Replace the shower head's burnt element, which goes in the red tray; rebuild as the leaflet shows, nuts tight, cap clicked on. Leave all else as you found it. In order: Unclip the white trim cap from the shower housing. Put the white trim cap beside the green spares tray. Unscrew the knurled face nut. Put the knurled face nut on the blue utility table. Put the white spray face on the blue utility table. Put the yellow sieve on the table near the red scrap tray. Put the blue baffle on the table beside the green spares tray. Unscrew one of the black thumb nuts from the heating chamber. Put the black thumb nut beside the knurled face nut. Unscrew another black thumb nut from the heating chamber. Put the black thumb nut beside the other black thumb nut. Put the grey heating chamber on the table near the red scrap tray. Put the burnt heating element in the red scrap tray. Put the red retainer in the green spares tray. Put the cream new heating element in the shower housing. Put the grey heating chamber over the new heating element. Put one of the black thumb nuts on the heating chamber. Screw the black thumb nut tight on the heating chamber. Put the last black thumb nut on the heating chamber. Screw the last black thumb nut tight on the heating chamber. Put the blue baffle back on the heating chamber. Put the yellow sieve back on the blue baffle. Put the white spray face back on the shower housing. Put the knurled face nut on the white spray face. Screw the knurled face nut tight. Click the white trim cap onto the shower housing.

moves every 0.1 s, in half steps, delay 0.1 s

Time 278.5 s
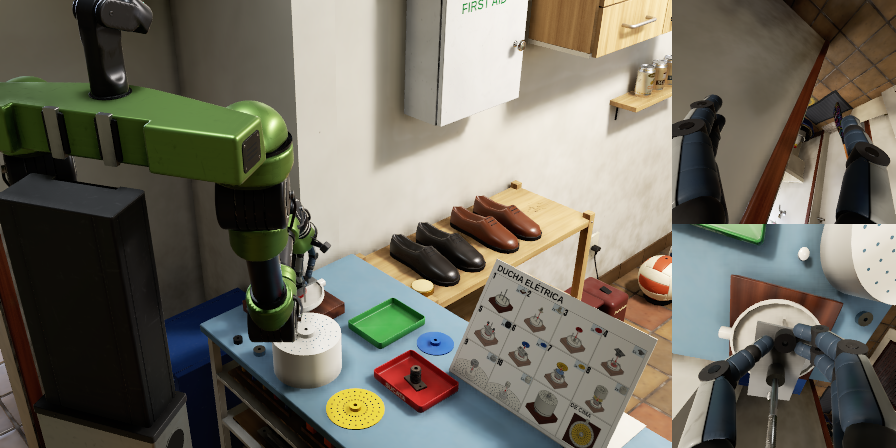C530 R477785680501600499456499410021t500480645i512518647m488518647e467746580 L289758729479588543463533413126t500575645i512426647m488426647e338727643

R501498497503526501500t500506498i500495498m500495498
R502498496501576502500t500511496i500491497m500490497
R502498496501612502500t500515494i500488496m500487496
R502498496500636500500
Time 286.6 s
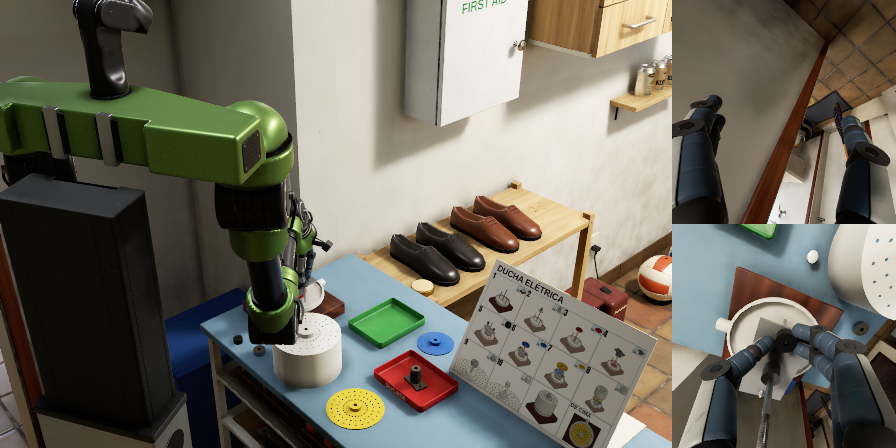C530 R477785680500600500462500408020t500481646i512517647m488517647e467746579 L289758729479588543463533413126t500575645i512426647m488426647e338727643

R502498496501612502500t500515493i500488495m500488495
R502498496500636500500t500514494
R502496496502648499500m500488496
R501496497501652497500i500489497
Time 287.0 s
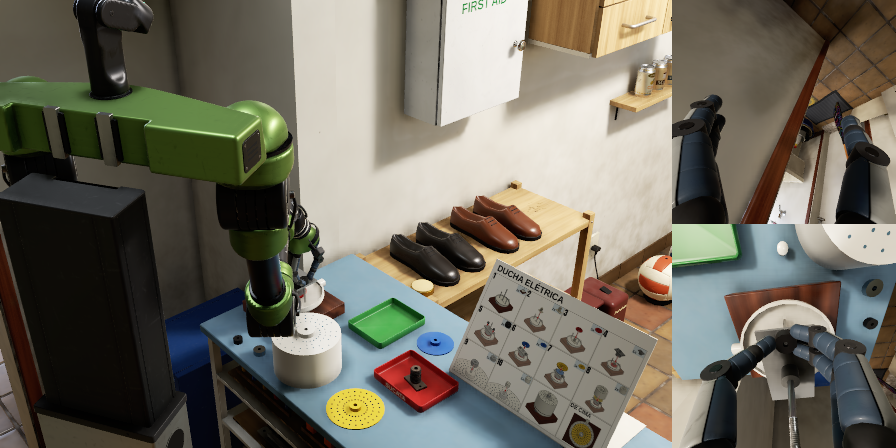C530 R478786680499600499418499443015t500483644i512515646m488516646e466744583 L289758729479588543463533413126t500575645i512426647m488426647e338727643

R501496497501646497500
R501496497501608497500
R503496498501564497500
R503496498499528498500
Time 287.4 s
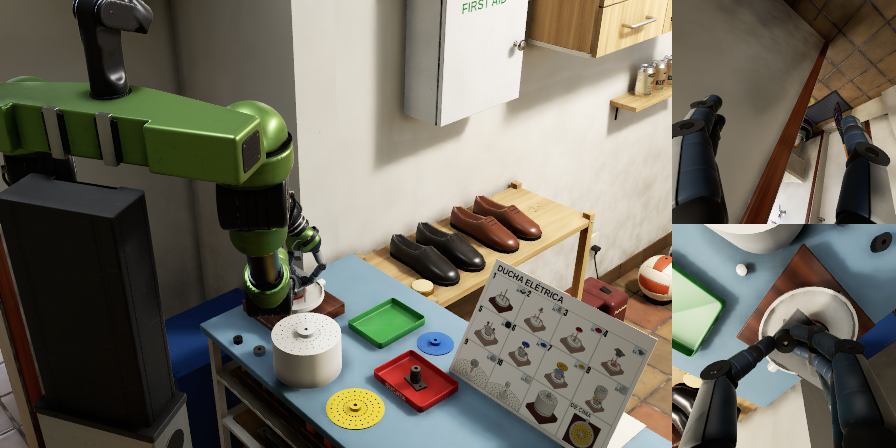C530 R477786680500600501401500510015t500483644i512515646m488516646e464739594 L289758729479588543463533413126t500575645i512426647m488426647e338727643

hold
hold
R502496499
R502496499500498500500t500510497i500491497m500491497
R502496499500488500500t500503499i500497499m500497499
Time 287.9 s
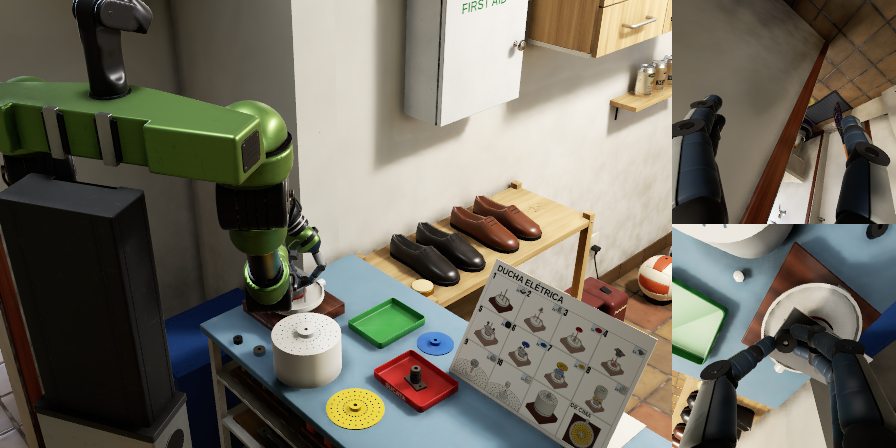C530 R478786679500600500402500518015t500483644i512515646m488516646e464738596 L289758729479588543463533413126t500575645i512426647m488426647e338727643

R502496499500472500500t500499500i500501500m500501500
R502498499500434500500t500498500i500502500m500502500
R502498499500396500500t500497500i500503500m500503500
R502498499500368500500t500497500i500503500m500504500
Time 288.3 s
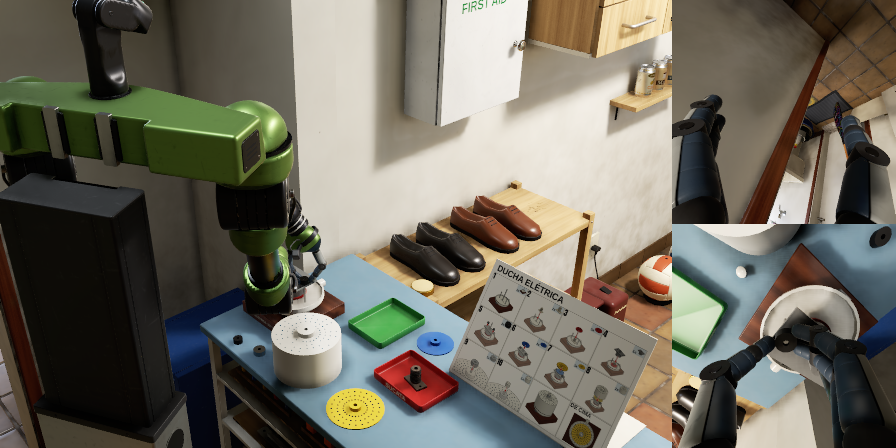C530 R478785680500600500400500505019t500481645i512518647m488517647e464739594 L289758729479588543463533413126t500575645i512426647m488426647e338727643

R502498499502354499500
R502498499502350499500i500503500m500503500
R502498499503354498500t500502501i500495500m500495500
R502498499504384500500t500503501m500495500
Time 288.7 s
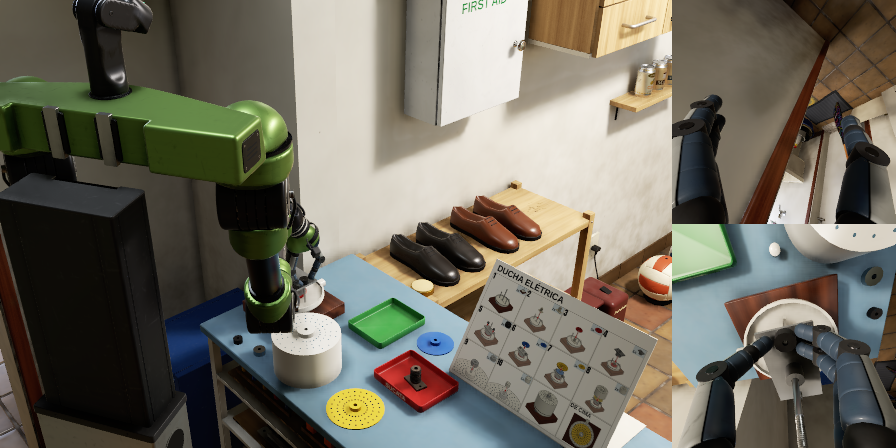C530 R477785680500600499423499436025t500479645i512520647m488521647e465744584 L289758729479588543463533413126t500575645i512426647m488426647e338727643

R502498499504424500500t500503501
R502498499503478501500t500501500i500499500m500499500
R502498499503526501500t500504498i500497498m500497498
R502498496501576502500t500509496i500492497m500492497
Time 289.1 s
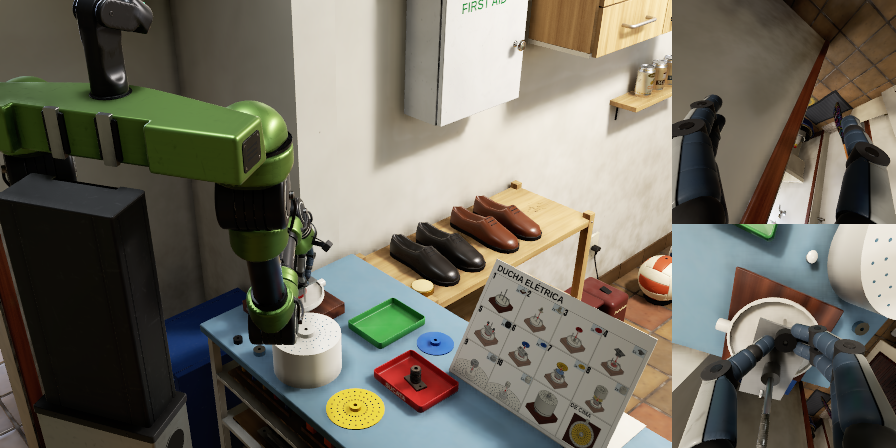C530 R477785680501600500463500407019t500481646i512516647m488517647e467746579 L289758729479588543463533413126t500575645i512426647m488426647e338727643

R502498496501614502500t500513495i500490496m500489496
R502498496500638500500t500509497i500493498m500492498
R502498496502648499500t500510497i500493498m500492498
R502498496501652497500t500511496i500492497m500491497
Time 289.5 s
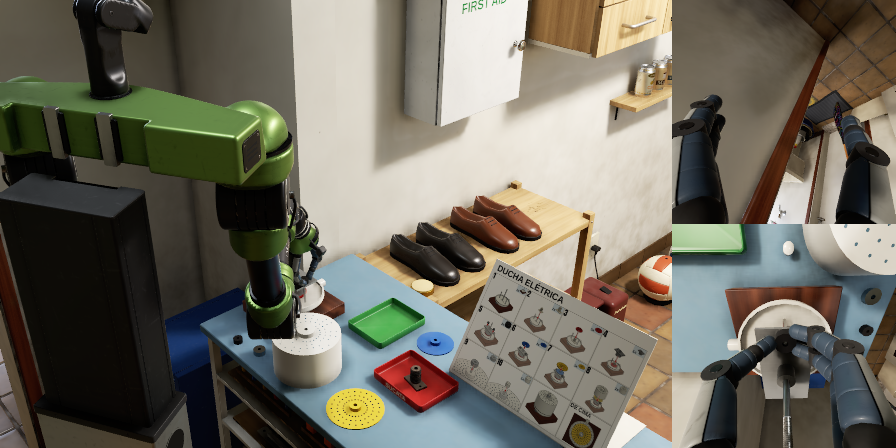C530 R477786680499600500424499436014t500483644i512514646m488515646e466744583 L289758729479588543463533413126t500575645i512426647m488426647e338727643

R502496496501642497500t500509497i500493498m500493498
Rt500503499i500498499m500498499
R502496499499534498500t500499500i500501500m500501500
R502498499499462498500t500497500i500502500m500502500
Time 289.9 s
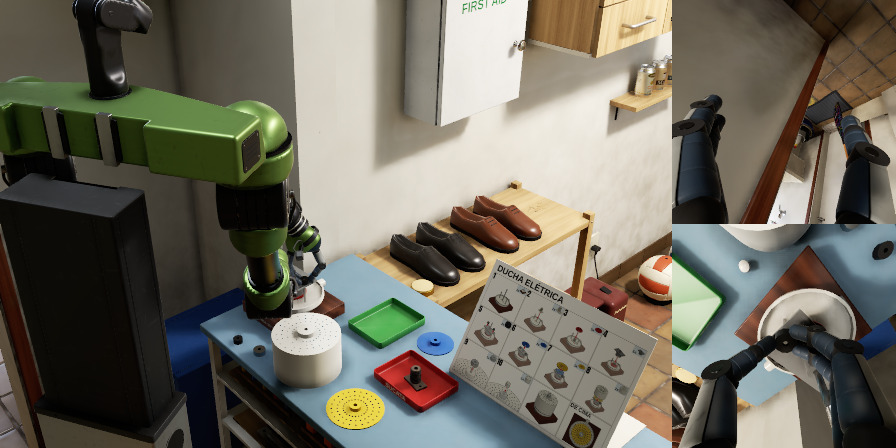C530 R477785680500600501400500505015t500483644i512514646m488516646e464739594 L289758729479588543463533413126t500575645i512426647m488426647e338727643

R502498499500406500500t500496500i500503500m500503500
R502498499500370500500t500496500i500503500m500504500
R502498499500354500500t500497500
R502498499501350497500t500499500
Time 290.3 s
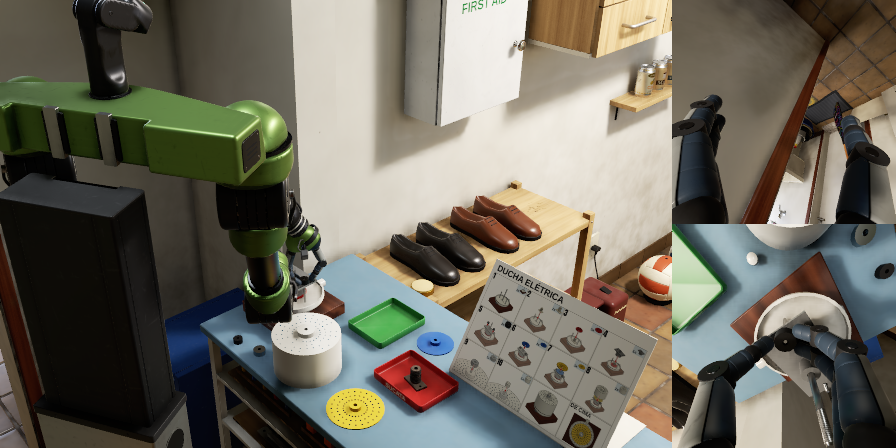C530 R477785680499600500404499472022t500480645i512518646m488519646e464742589 L289758729479588543463533413126t500575645i512426647m488426647e338727643

R500498500502354499500t500502501i500496500m500496500
R502498499503384498500t500503501i500496500
R502498499504424500500t500503501
R502498499504478500500t500501500i500499500m500501500
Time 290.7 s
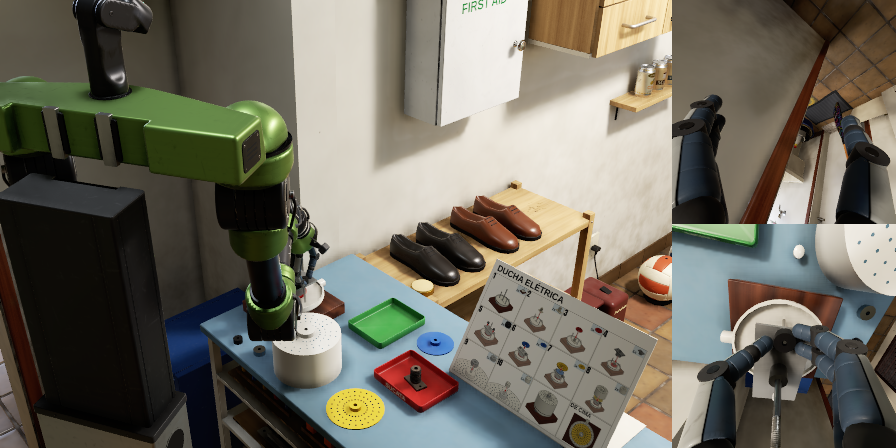C530 R477785680500600499451499413021t500480645i512517647m488518646e467745580 L289758729479588543463533413126t500575645i512426647m488426647e338727643

R502498499503526501500t500505498i500495498m500497499
R503498498501576502500t500508497i500493498m500494498
R502498496501612502500t500506498i500494498m500495499
R502498496500636500500t500506497i500494498m500495498
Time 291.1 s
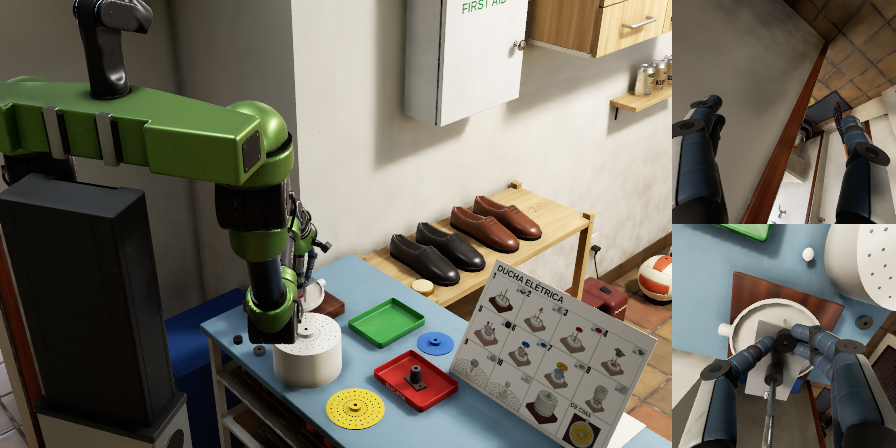C530 R477785680500600500450500413017t500482645i512516646m488517646e467746580 L289758729479588543463533413126t500575645i512426647m488426647e338727643

R502498496502648499500t500508497i500493498m500494498
R501498497501652497500t500510496i500492497m500493497
R502496496501644497500t500508497i500494498m500494498
Rt500502499i500498499m500498499
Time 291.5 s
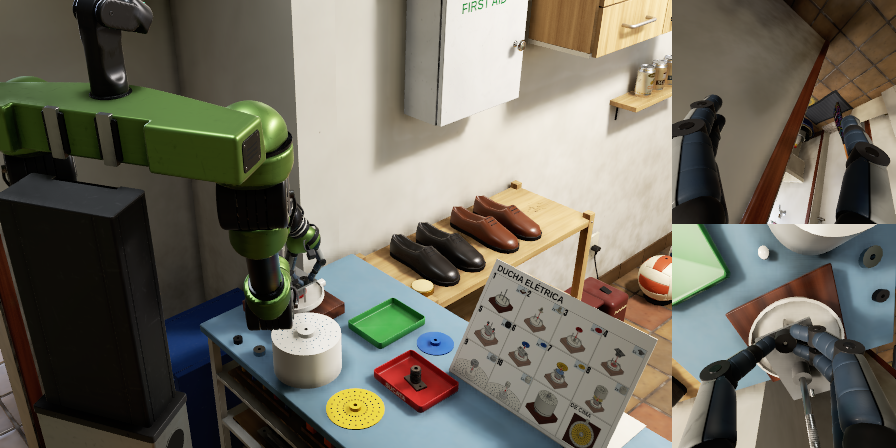C530 R477786680499600500404499470016t500482644i512515646m488516646e465742588 L289758729479588543463533413126t500575645i512426647m488426647e338727643

R503496498499536498500t500499500i500501500m500501500
R502496499499462498500t500497500i500502500m500503500
R502498499500406500500t500496500i500503500m500503500
R502498499500370500500i500503500m500503500
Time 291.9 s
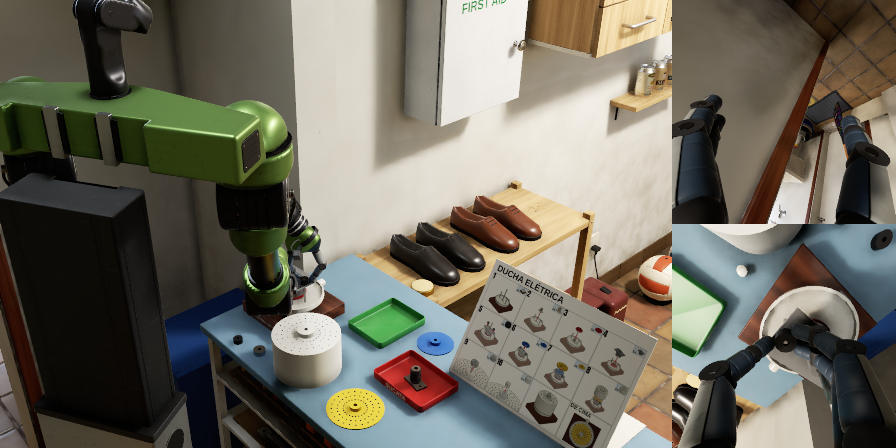C530 R477785680500600500400500504019t500481645i512517647m488517646e464739594 L289758729479588543463533413126t500575645i512426647m488426647e338727643

R503498498500356500500t500499500
R502498499502350499500t500499500i500503500m500502500
R500498500503354498500t500502501i500496500m500497501
R501498502503384498500t500503501
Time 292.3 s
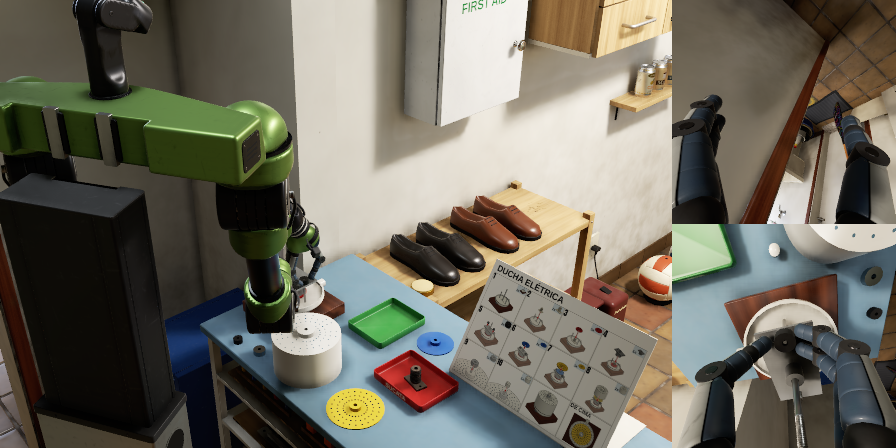C530 R477785680499600499423499437025t500478645i512520647m488520646e465744584 L289758729479588543463533413126t500575645i512426647m488426647e338727643

R502498499504424500500
R502498499503478501500t500504500i500497500m500496500
R502498496503526501500t500502499i500498499m500498499
R502498496501576502500t500506498i500495498m500494498
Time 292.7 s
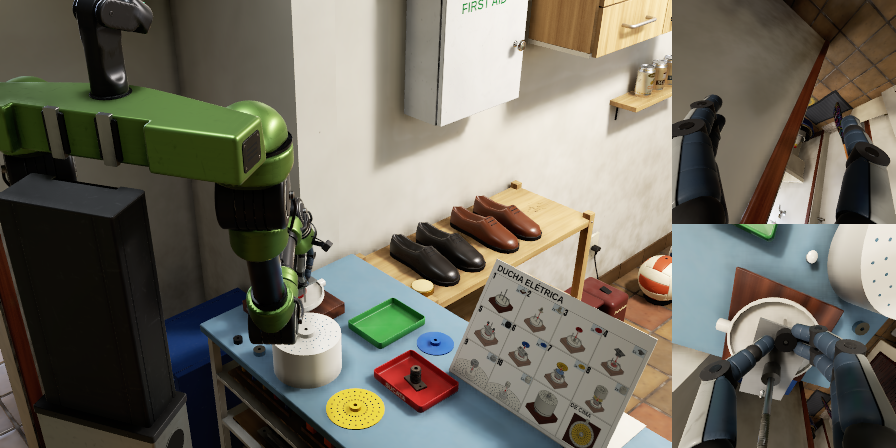C530 R477785680501600500463500407019t500481645i512517647m488517647e467746579 L289758729479588543463533413126t500575645i512426647m488426647e338727643

R502498496501614502500t500510495i500491496m500491496
R502498496500636500500t500509497i500493498m500492497
R503498498502648499500t500509496i500494498
R502496496501652497500t500510496i500493498m500492497
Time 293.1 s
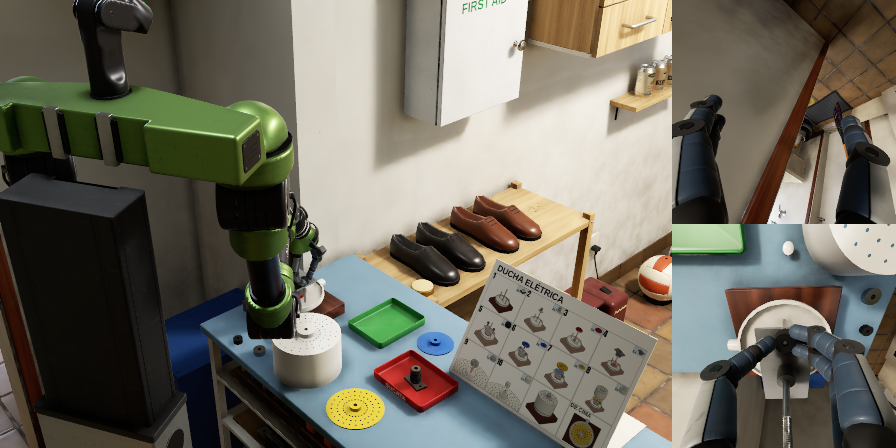C530 R477786680499600500424499436014t500483644i512514645m488515646e466744583 L289758729479588543463533413126t500575645i512426647m488426647e338727643

R502496496501646497500t500512495i500492497m500491497
R502496496501608497500i500491496m500490496
Rt500513495i500490496m500489496
R503496498499526498500
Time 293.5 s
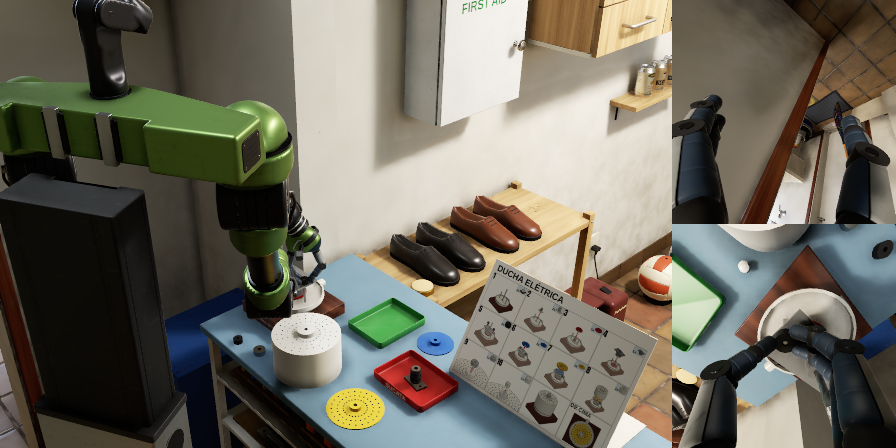C530 R477786680500600501400500506014t500484644i512514646m488515646e464739594 L289758729479588543463533413126t500575645i512426647m488426647e338727643

hold
hold
hold
R502496499500488500500t500509497i500492498m500492498
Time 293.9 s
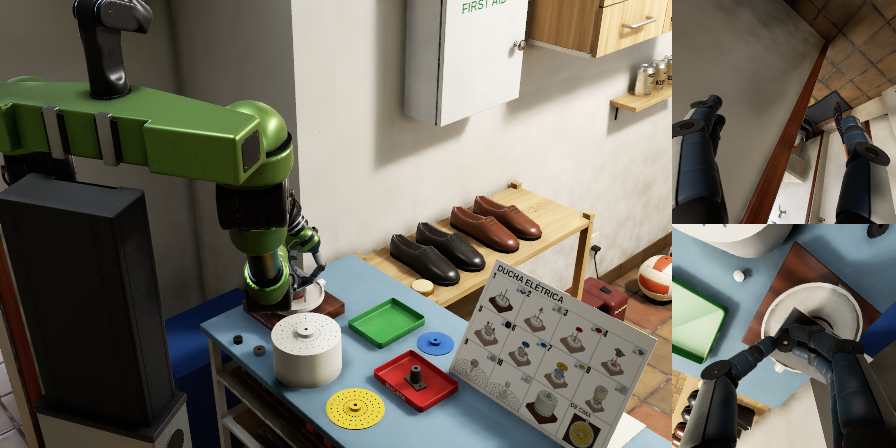C530 R478786680501600500402500518014t500484644i512514645m488515646e464738596 L289758729479588543463533413126t500575645i512426647m488426647e338727643

R502496499500470500500t500503499i500497499m500497499
R502498499500432500500t500499500i500501500m500501500
R502498499500396500500t500498500i500502500m500502500
R502498499500368500500t500497500i500503500m500503500
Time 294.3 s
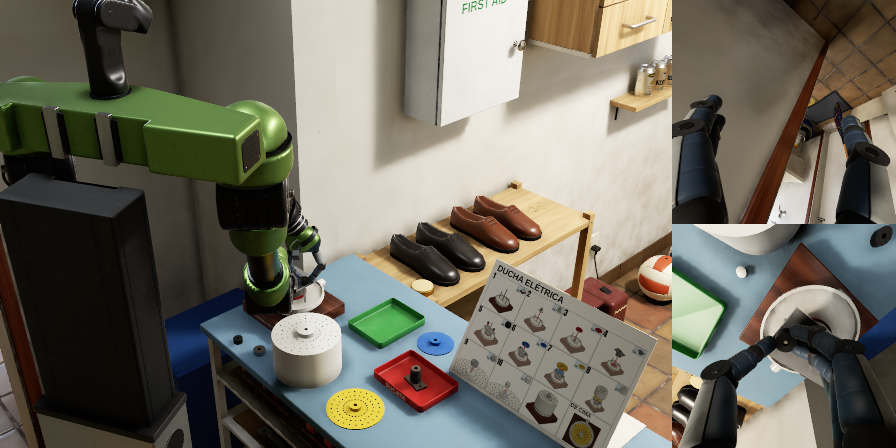C530 R478785680500600500400500505016t500483644i512516646m488516646e464739594 L289758729479588543463533413126t500575645i512426647m488426647e338727643

R502498499500354500500t500497500m500504500
R501498497502348499500
R500498500502354499500t500502501i500497500m500497500
R502498499503384498500t500502501
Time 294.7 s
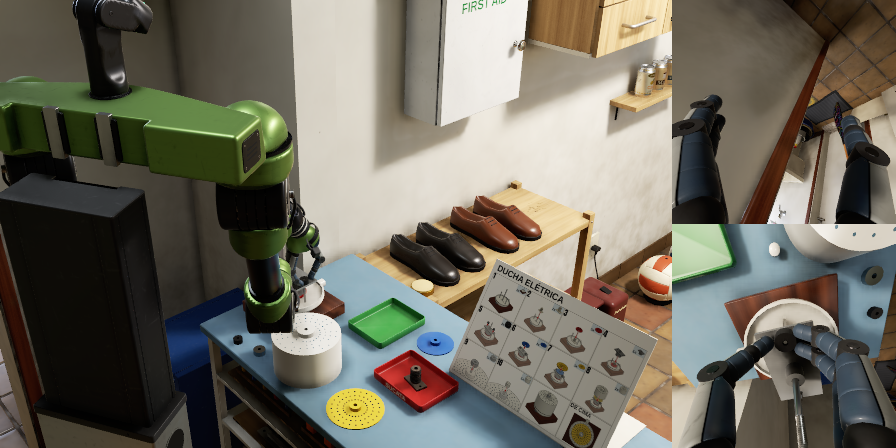C530 R477785680499600499423499437022t500480644i512518646m488519646e465744584 L289758729479588543463533413126t500575645i512426647m488426647e338727643

R503498501504424500500t500503501
R502498499504478500500t500501500i500499500m500499500
R502498499503526501500t500507497i500494498m500495498
R502498496501576502500t500512494i500489496m500490496
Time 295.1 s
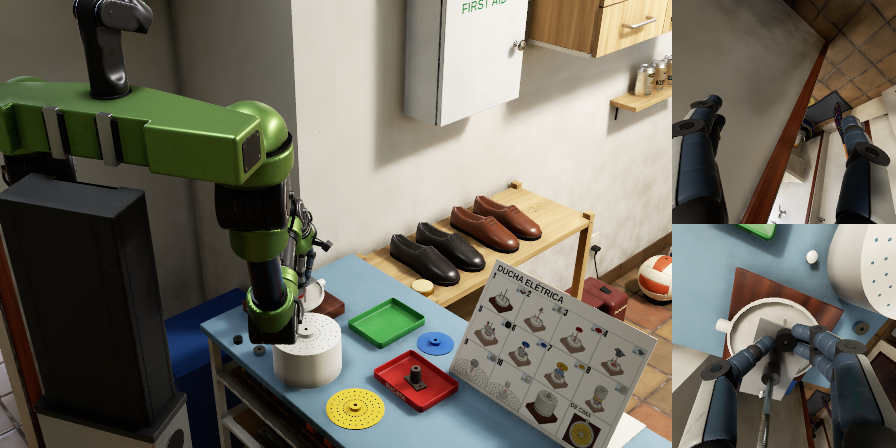C530 R477785680501600500463500407019t500481646i512517647m488517647e467746579 L289758729479588543463533413126t500575645i512426647m488426647e338727643

R502498496501612502500t500514494i500488496m500489496
R502498496500636500500t500511496i500491497
R502496496502648499500t500513496i500490497m500488496
R502496496501652497500t500513495i500490496
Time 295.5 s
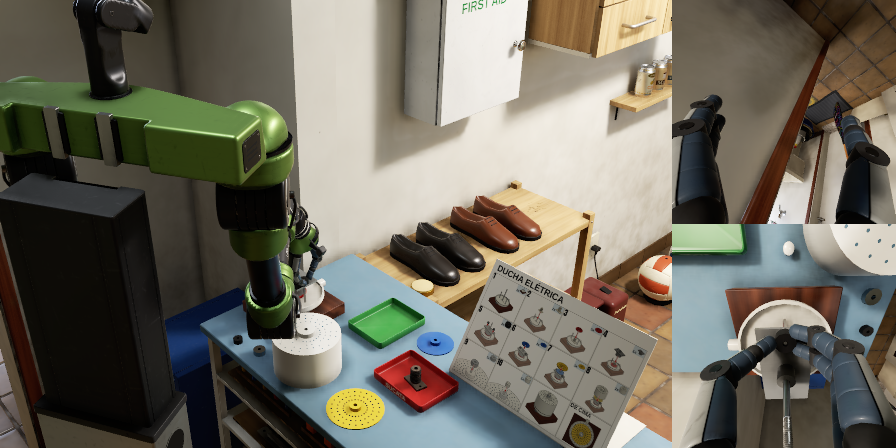C530 R477786680499600500424499435015t500483644i512514646m488516646e466744583 L289758729479588543463533413126t500575645i512426647m488426647e338727643

R502496496501644497500t500510496i500493497m500491497
Rt500503499i500498499m500497499
R503496498499536498500t500499500i500501500m500501500
R502498499499462498500t500498500i500502500m500502500
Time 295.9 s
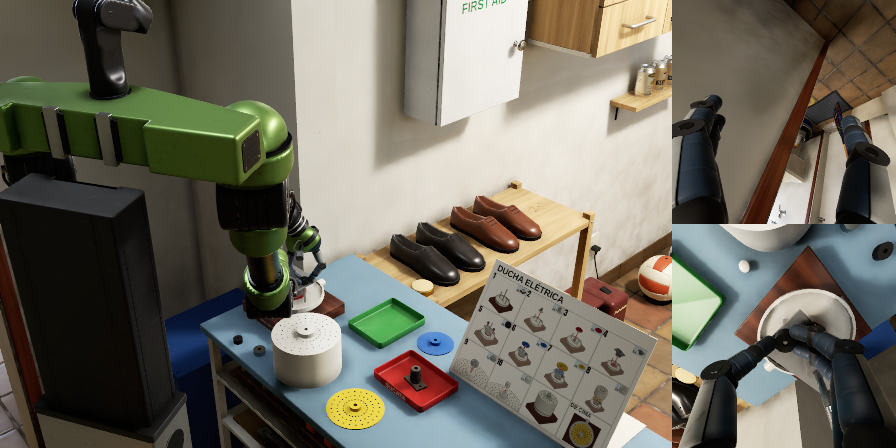C530 R477786680500600501400500505015t500483644i512515646m488516646e464739594 L289758729479588543463533413126t500575645i512426647m488426647e338727643

R502498499500406500500t500496500i500503500m500503500
R502498499500370500500m500503500
R502498499500354500500i500502500
R502498499502350499500t500500499
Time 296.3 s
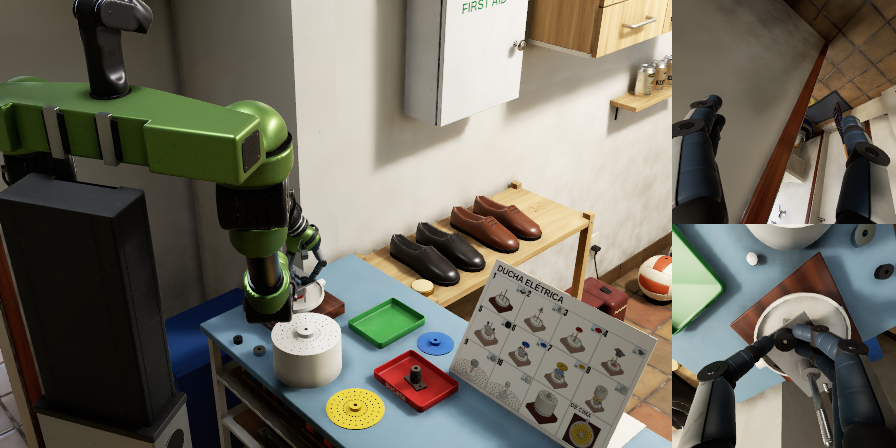C530 R477785680499600500404499472022t500479645i512518646m488519646e464742589 L289758729479588543463533413126t500575645i512426647m488426647e338727643

R500498500503354498500t500502501i500497500m500496500
R502498499503384498500
R502498499504424500500m500495500
R502498499503478501500t500504500i500501500
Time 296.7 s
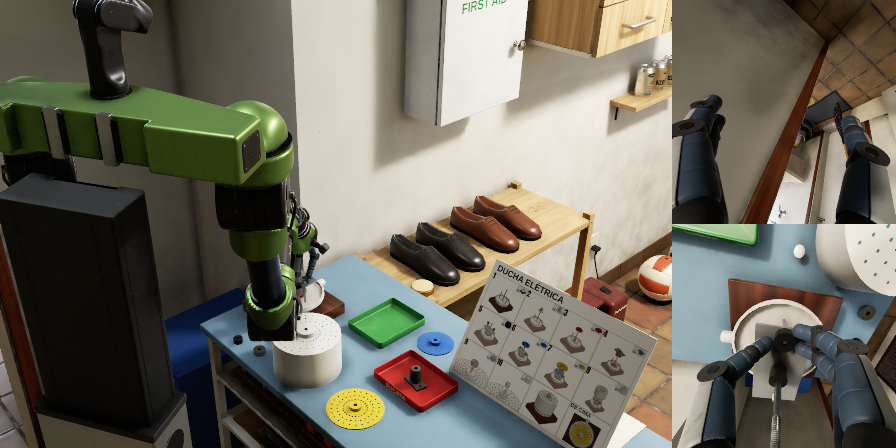C530 R477785680500600499451499413021t500480645i512517646m488518646e467746580 L289758729479588543463533413126t500575645i512426647m488426647e338727643

R502498499503526501500t500504498i500497499m500497499
R503498498501576502500t500510496i500492497m500493497
R502498496501614502500t500511495i500490496m500490496
R502498496500638500500t500508497i500493498m500493497
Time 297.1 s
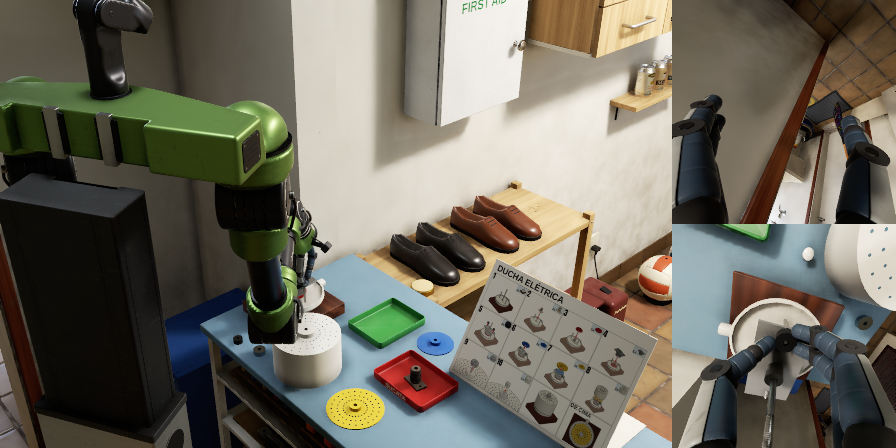C530 R477785680500600500450500413016t500483644i512516646m488516646e467746580 L289758729479588543463533413126t500575645i512426647m488426647e338727643

R502496496502648499500t500509497i500493498m500492498
R502496496501652497500t500511496i500492498m500491497
R502496496501642497500t500509497i500493498m500493498
Rt500503499i500498499m500498499
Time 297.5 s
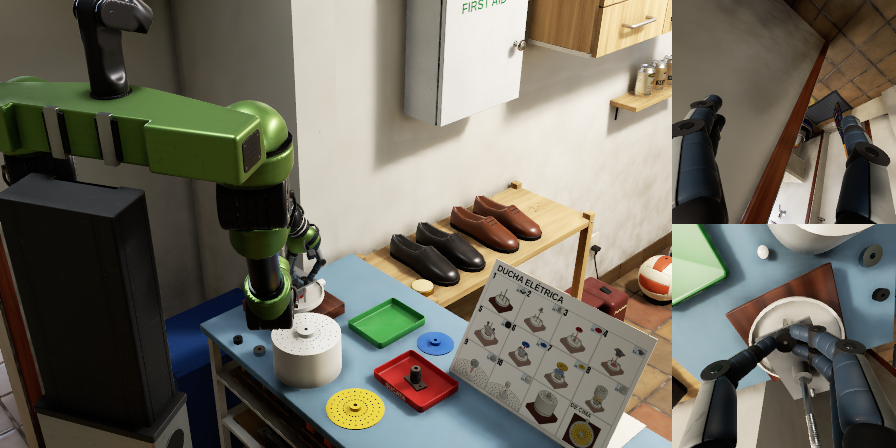C530 R477786680499600500404499471015t500483644i512515646m488515646e465742588 L289758729479588543463533413126t500575645i512426647m488426647e338727643

R503496498499534498500t500499500i500501500m500501500
R502498499499462498500t500498500i500502500m500502500
R502498499500406500500t500496500i500503500m500503500
R502498499500370500500
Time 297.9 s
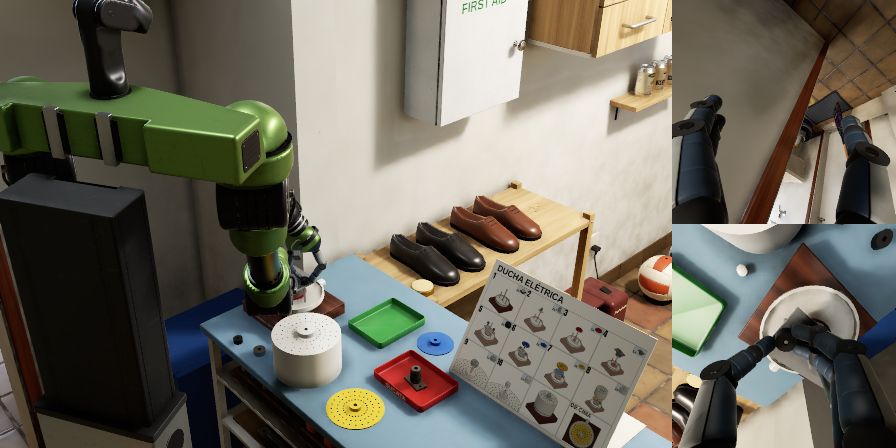C530 R478785680500600500400500504018t500482644i512517646m488517646e464739594 L289758729479588543463533413126t500575645i512426647m488426647e338727643

R501498497500354500500
R501498497501350497500i500502500m500503500
R500498500503354498500t500502501i500497500m500497500
R503498501503384498500m500496500
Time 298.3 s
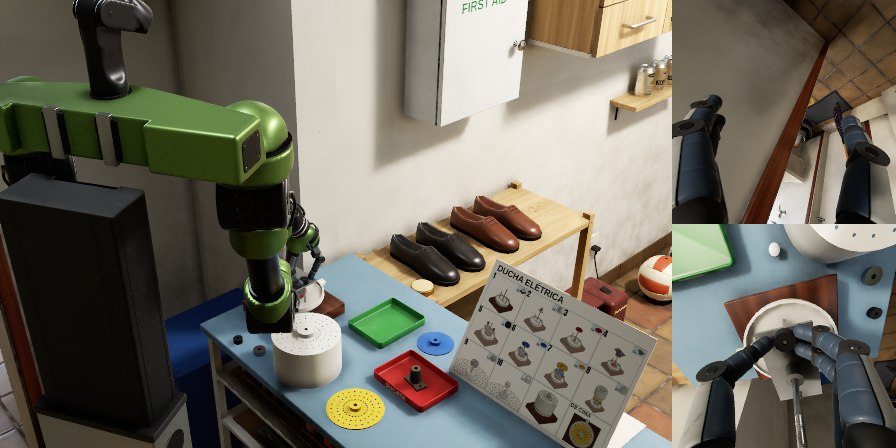C530 R477785680499600499423499437023t500479644i512519646m488519646e465744584 L289758729479588543463533413126t500575645i512426647m488426647e338727643

R503498501504424500500t500503501
R502498499503478501500t500501500i500500501m500500501
R502498499503526501500t500505498i500497499m500497499
R502498496501576502500t500510496i500492497m500492497
